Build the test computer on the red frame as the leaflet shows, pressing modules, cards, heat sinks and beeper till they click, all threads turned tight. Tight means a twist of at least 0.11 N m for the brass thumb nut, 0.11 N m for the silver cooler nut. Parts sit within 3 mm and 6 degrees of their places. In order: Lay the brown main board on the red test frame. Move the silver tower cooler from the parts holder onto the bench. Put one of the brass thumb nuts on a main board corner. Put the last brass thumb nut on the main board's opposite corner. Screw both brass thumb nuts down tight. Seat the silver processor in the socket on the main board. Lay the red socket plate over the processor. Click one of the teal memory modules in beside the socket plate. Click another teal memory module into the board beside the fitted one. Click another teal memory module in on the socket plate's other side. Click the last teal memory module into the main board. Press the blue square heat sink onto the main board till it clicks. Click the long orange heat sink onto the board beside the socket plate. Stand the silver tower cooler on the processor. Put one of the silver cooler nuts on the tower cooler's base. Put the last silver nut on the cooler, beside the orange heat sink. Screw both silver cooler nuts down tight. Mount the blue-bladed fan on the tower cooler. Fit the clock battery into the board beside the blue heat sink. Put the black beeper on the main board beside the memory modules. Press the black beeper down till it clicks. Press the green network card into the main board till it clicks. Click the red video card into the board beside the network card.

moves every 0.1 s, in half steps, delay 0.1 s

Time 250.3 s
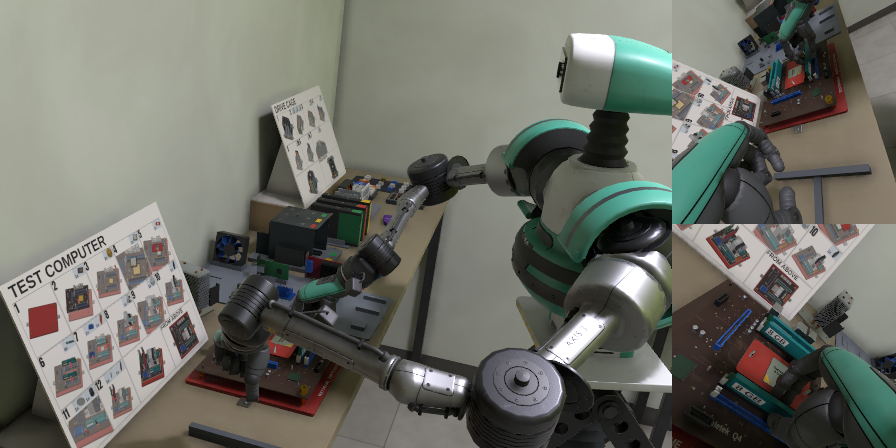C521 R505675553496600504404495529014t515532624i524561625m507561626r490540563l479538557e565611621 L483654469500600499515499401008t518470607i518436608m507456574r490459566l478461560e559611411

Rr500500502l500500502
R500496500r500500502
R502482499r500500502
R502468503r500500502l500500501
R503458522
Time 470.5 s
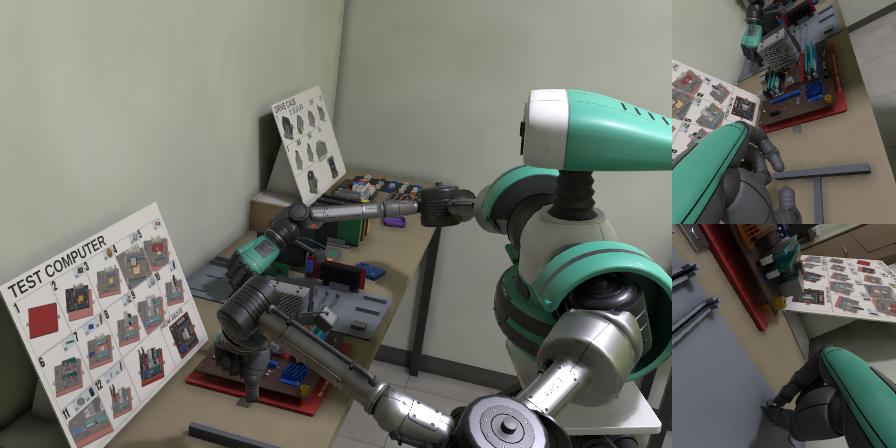C521 R461684609448585508467488406000t515539625i516554626m506543574r490540566l479539560e574629632 L483654469500600499515499401008t517469606i518436608m506456574r490460566l478461560e555623406

R500476500m500500497r500500497l501500497
R502474499i502489496m500500497r500500497
R502482499500498500500m500500497r500500497l501501497
Ri502488496m500500497r500500497
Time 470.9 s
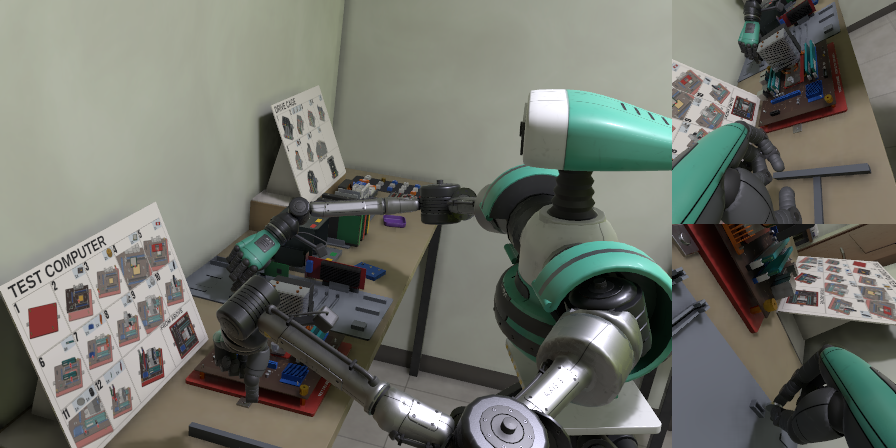C521 R461680609447585508467488406000t515540624i517554626m506544570r490540562l479539556e574628633 L483654469500600499515499401008t517469606i518436608m506456574r490460566l478461560e555623406

hold
Rm500500497r500501497l500500498
Rm500500497l501499499
hold
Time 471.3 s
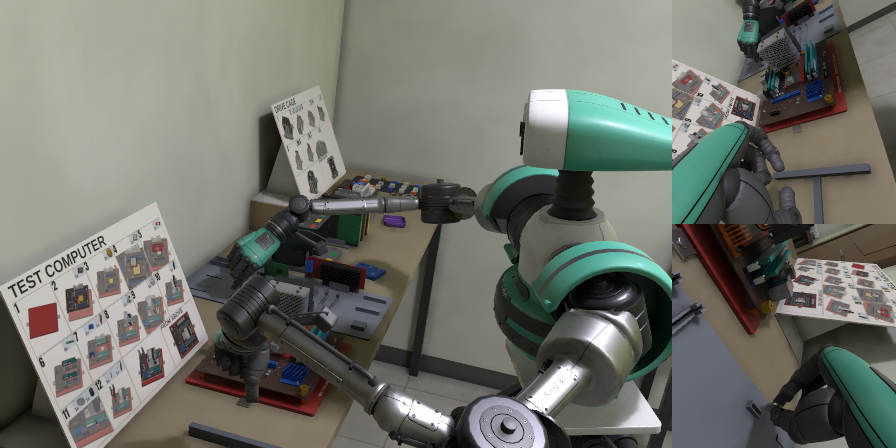C521 R461680609447585507468488406000t515540624i517553626m506544566r490541559l479540553e574628633 L483654469500600499515499401008t517469606i518436608m506456574r490460566l478461560e555623406

hold
Rl501499501
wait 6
R515492494500508500500
R533484487500516500500
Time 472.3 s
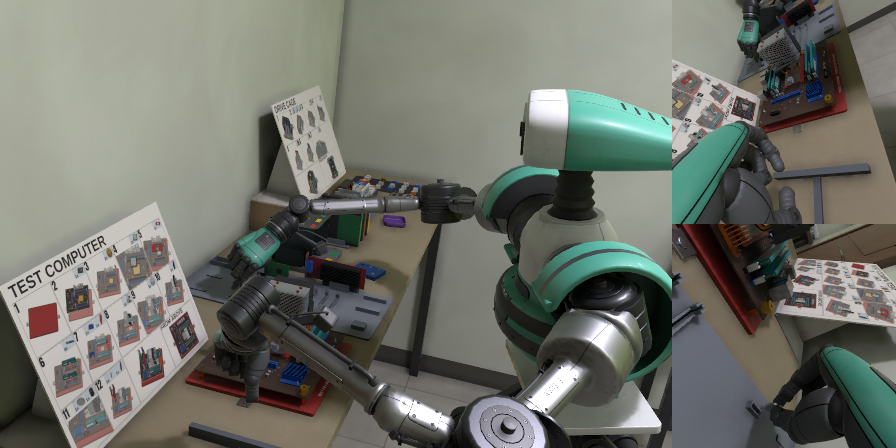C521 R463679609448585510464488407000t515540624i517553626m506544565r490541558l480538554e575627634 L483654469500600499515499401008t517469606i518436608m506456574r490460566l478461560e555623406

R555476477501524502500
R572470468500530500500
R579466463499532498500
R575464461497534499500
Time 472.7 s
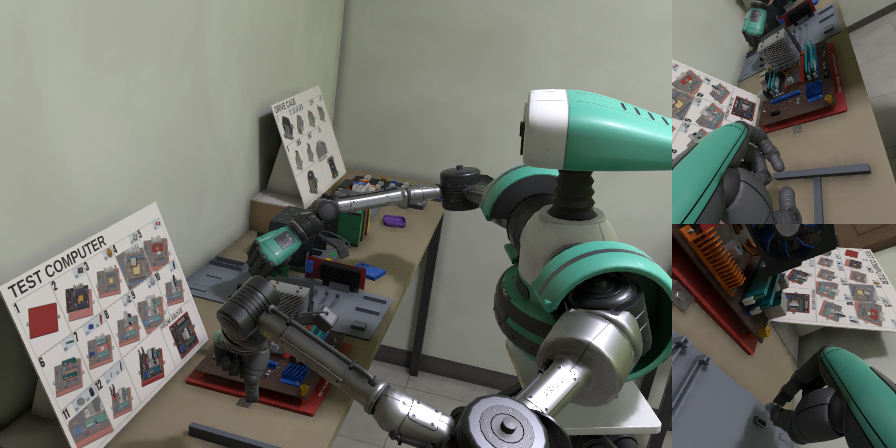C521 R478672602451585521445489418000t515540624i517553626m506544565r490541558l480538554e589617641 L483654469500600499515499401008t517469606i518436608m506456574r490460566l478461560e555623406

R573464458497534499500
R571464452499536498500
R568460447500540500500
R566456438500546500500
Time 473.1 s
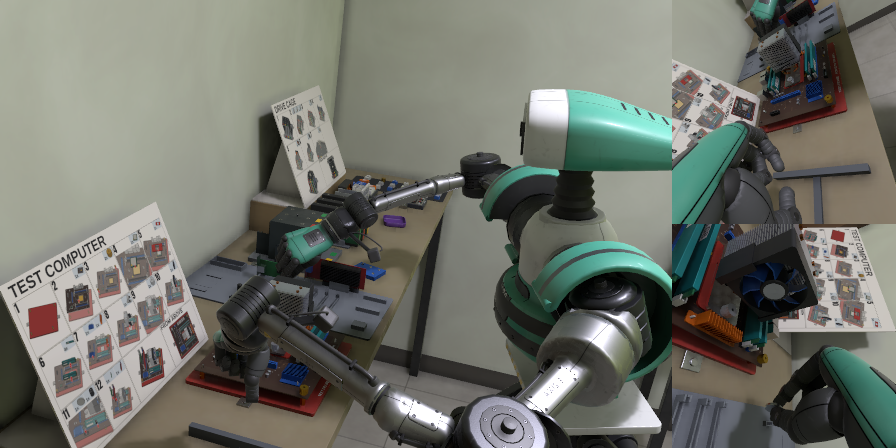C521 R494664592458584534424488436000t515540624i517553626m506544565r490541558l480538554e598611643 L483654469500600499515499401008t517469606i518436608m506456574r490460566l478461560e555623406

R567450428500550500500
R559448416500552500500e418544479
R546448408500554500500e367566455
R533448400502554499500e328574419
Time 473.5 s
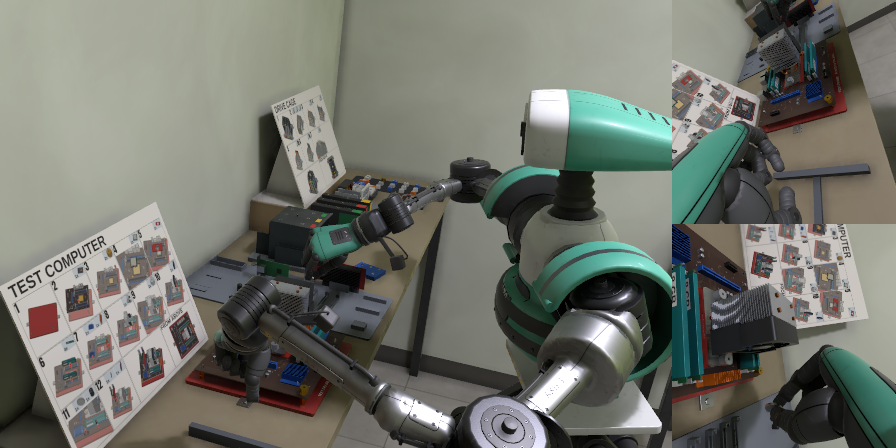C521 R505654576471585545407486465000t515540624i517553626m506544565r490541558l480538554e582619639 L484654469500600499515499401008t517469606i518436608m506456574r490460566l478461560e555623406

R524450397501552497500e318554382
R515460412502538496500e354480399
R508476441502524496500e406414436
R502482464503516498500e443394459
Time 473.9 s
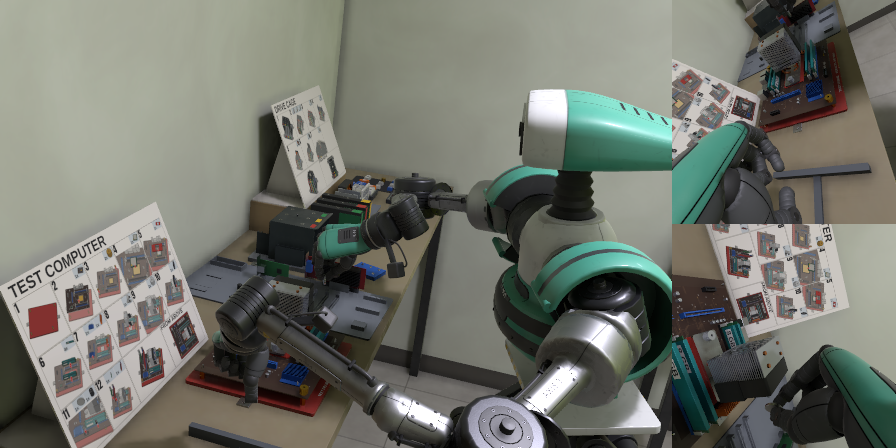C521 R509645558486585552401487494000t515540624i517553626m506544565r490541558l480538554e553617620 L483655469500600499515499401008t517469606i518436608m506456574r490460566l478461560e555623406

R502484472501514497500e460404459
R501486470499514498500e467418452
R500486468499514498500e473432453
R498482462502516499500e473428443
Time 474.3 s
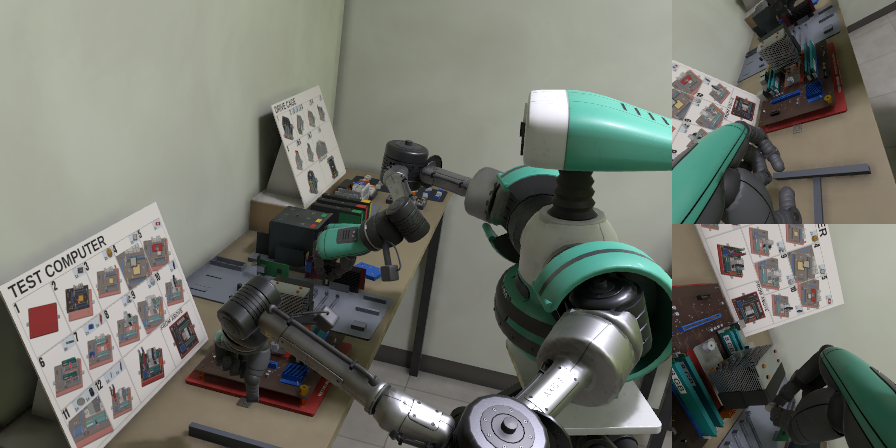C521 R509643552491585553401488503000t515540624i517553626m506544565r490541558l480538554e546598611 L483654469500600499515499401008t517469606i518436608m506456574r490460566l478461560e555623406

R497476435502526499500e466406400 Le498500501
R493474408499536498500e469396362
R495516414499534498500e478430365
R498566441500524500500e486470394
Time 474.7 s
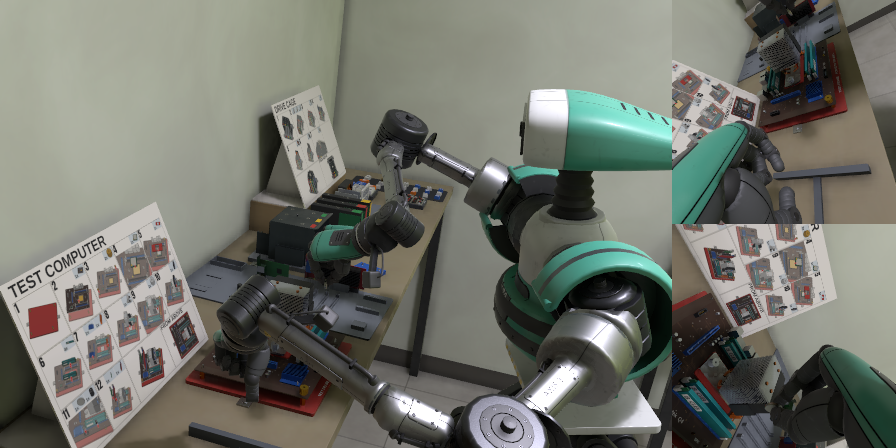C521 R509643535505584554405488527000t515540624i517553626m506544565r490541558l480538554e539580586 L483654469500600499515499401008t517469606i518436608m506456574r490460566l478461560e555623406

R498600472e486504430
R498610494e483532461
R501604502497500499500e480546475
R503586501
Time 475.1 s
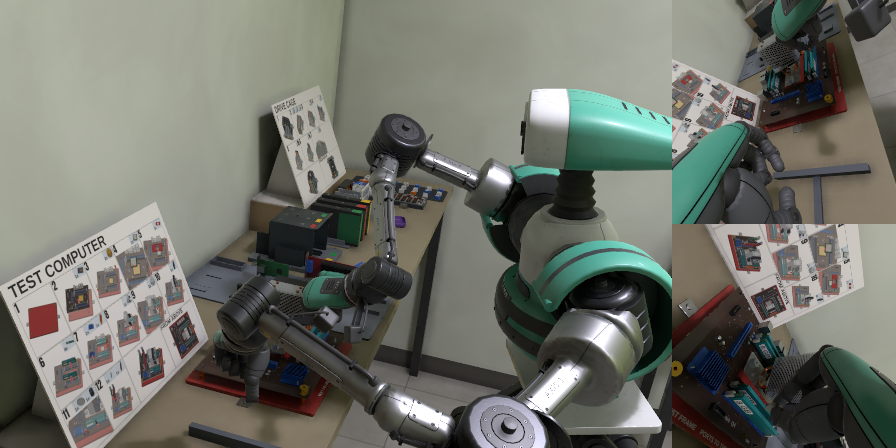C521 R509663533506584554405488530000t515540624i517553626m506544565r490541558l480538554e536585575 L483654469500600499515499401008t517469606i518436608m506456574r490460566l478461560e555623406

R502562499
R500542500
R501522502
hold
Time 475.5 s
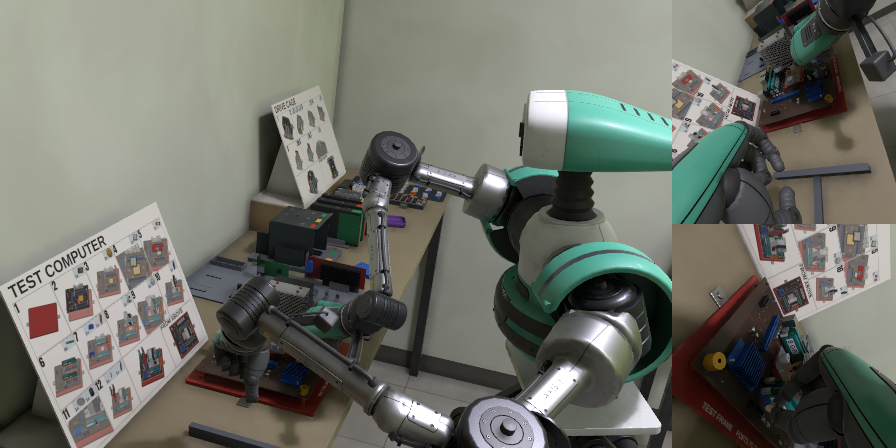C521 R509674533506584553405488530000t515540624i517553626m506544565r490541558l480538554e534591573 L483654469500600499515499401008t517469606i518436608m506456574r490460566l478461560e555623406

R502500499
hold
R500500500
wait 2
R501500502
hold
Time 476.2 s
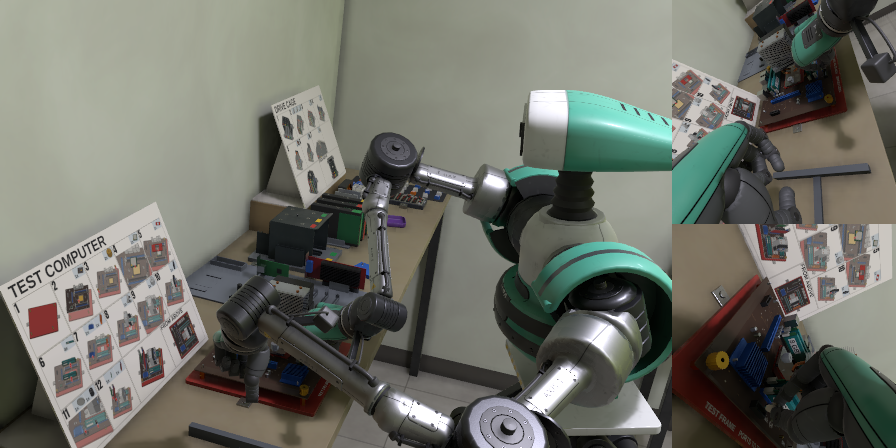C521 R509674533506584553405488530000t515540624i517553626m506544565r490541558l480538554e534591573 L483654469500600499515499401008t517469606i518436608m506456574r490460566l478461560e555623406

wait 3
R501498497501500502500
R502500496
R502504499
R500508500
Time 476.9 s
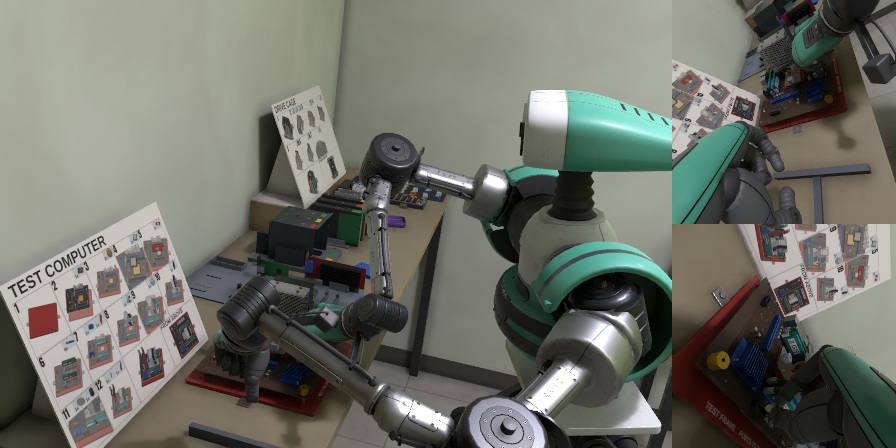C521 R509674532506584554405487530000t515540624i517553626m506544565r490541558l480538554e534592572 L483654469500600499515499401008t517469606i518436608m506456574r490460566l478461560e555623406

R500508500
R500508500
R500508500
R501508502
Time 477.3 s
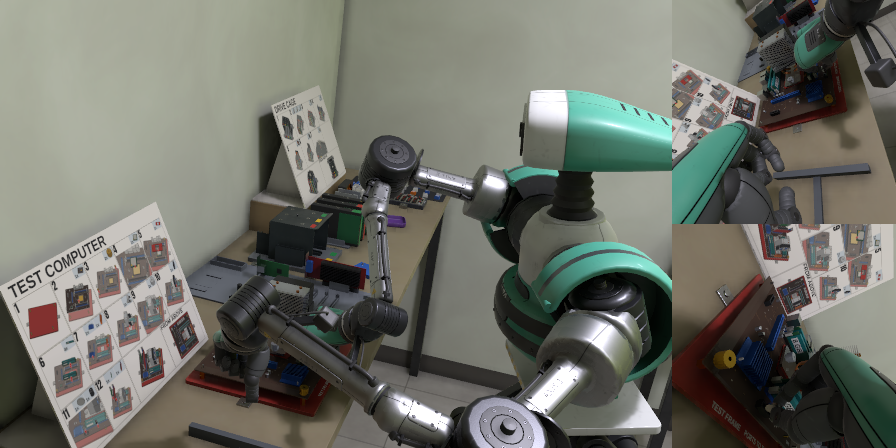C521 R509676532506584554405487530000t514541624i517553626m506544565r490541558l480538554e534593572 L483654469500600499515499401008t517469606i518436608m506456574r490460566l478461560e555623406

R501498502
hold
hold
hold
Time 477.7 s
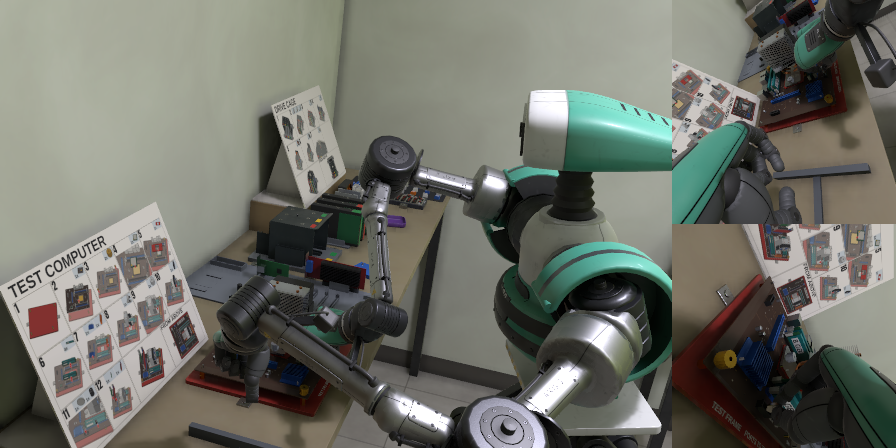C521 R509676533506584554405487530000t514541624i517554626m506544565r490541558l480538554e534593572 L483654469500600499515499401008t517469606i518436608m506456574r490460566l478461560e555623406

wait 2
R500500500
R500504500
R500508500
R503508501
R503498501
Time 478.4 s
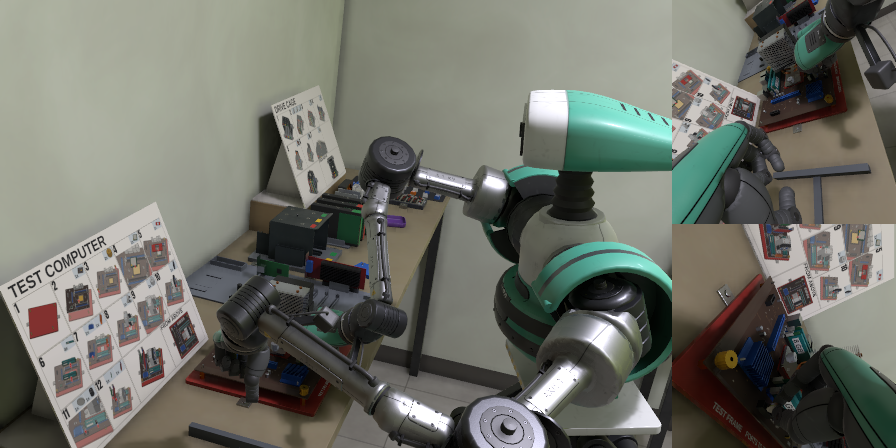C521 R509676532505584554405487530000t513542623i517554626m506544565r490541558l480538554e534593572 L483654469500600499515499401008t517469606i518436608m506456574r490460566l478461560e555623406

hold
hold
hold
hold
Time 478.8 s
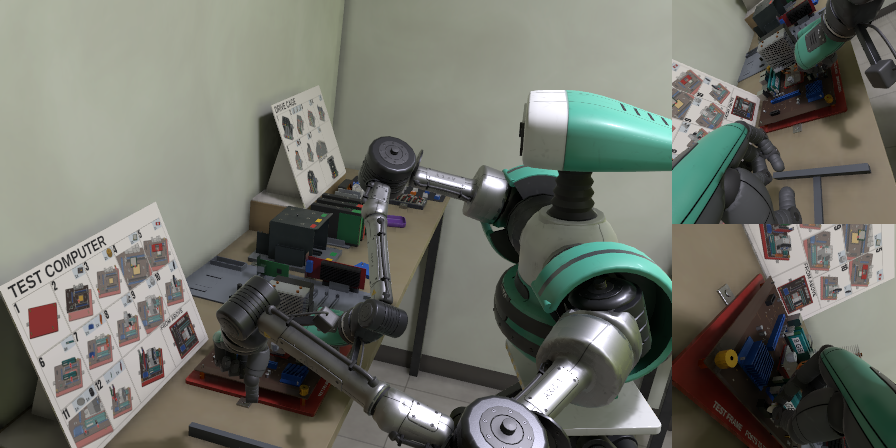C521 R509676533506584554405487530000t513541623i517554626m506544565r490541558l480538554e534593572 L483654469500600499515499401008t517469606i518436608m506456574r490460566l478461560e555623406

hold
R500496500
R500490500
R500484500
